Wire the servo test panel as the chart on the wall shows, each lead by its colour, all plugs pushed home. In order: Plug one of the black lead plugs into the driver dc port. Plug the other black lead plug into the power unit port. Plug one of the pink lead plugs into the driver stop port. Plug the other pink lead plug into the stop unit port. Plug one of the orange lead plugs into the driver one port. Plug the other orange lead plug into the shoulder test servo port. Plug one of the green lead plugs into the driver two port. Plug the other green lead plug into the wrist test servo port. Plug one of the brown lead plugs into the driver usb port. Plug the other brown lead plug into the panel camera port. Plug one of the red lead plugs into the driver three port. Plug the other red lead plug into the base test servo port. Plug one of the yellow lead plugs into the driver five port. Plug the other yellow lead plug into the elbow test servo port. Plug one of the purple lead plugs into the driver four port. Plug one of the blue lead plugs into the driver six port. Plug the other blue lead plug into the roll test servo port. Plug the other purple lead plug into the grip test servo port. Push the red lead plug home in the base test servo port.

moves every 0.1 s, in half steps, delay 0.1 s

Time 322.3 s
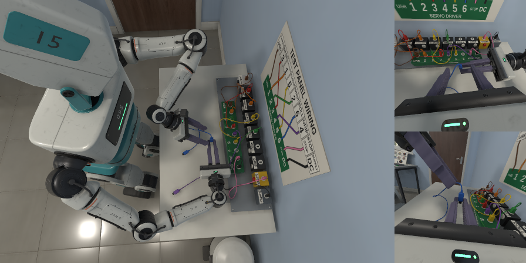C570 R516739326495517598600500505015e449713237 L509726327571570492506483402065e498657395

hold
hold
hold
L511512499
L524524497e499506502
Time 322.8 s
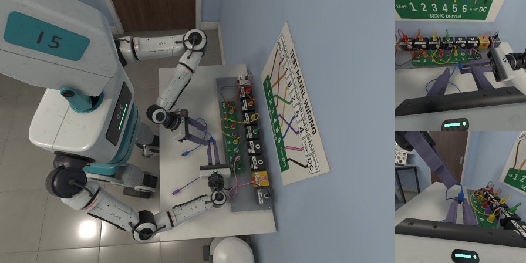C570 R516739326495517598600500505015e449713237 L510726327571570492505483402065e498657395

L533534496e499510502
L535536494501502498500
L526528498
L515516498500500500500
L506508500
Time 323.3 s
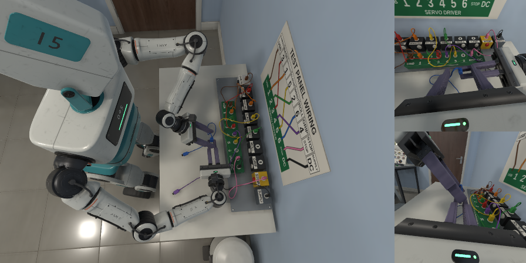C570 R516739326495517598600500505015e449713236 L517734326572569492505483402065e498660396

L503502499
hold
L500500500500500500460
L500500500500500500460
L500500500500500500460
hold
L500500500500500500460
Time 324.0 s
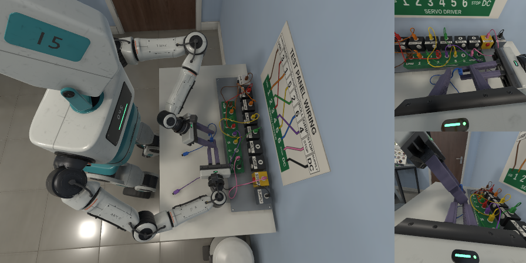C570 R516739326495517598600500505015e449713237 L518735326572569492505483402047e498661396

R500500500 L500500500500500500474
hold
hold
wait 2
R500500500500500500518
hold
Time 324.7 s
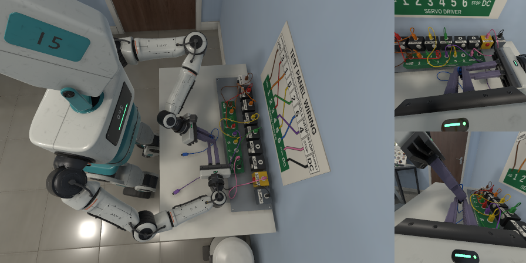C570 R516739326495517598600500505015e449713237 L518735326572569492505483402011e498661396

hold
hold
R502500494
R501498484
R501494463 L501500498
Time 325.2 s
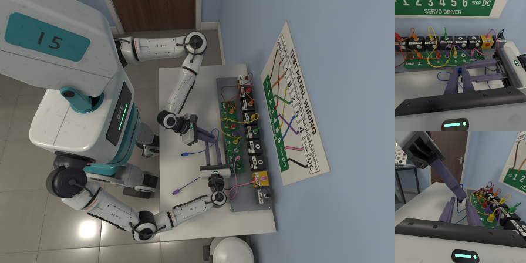C570 R516739325495517598600500505033e449713237 L518735326572569492505483402011e498661396

R501492442 L504500495
R500496425 L517504486504500501500
R499502416 L536510473508500500500
R496506413500498500500 L550518467510500501500
R495508415 L558526468512502502500e501506463
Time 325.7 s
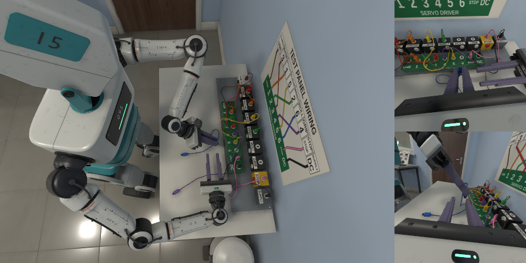C570 R516738307495517598600500505033e447711230 L524737322571570495506488401011e498661392

R495508429 L557532478513502500500e501506465
R497504451 L549538492513500500500
R498504472 L538534499510500501500
L527524502508500500500
L514514502
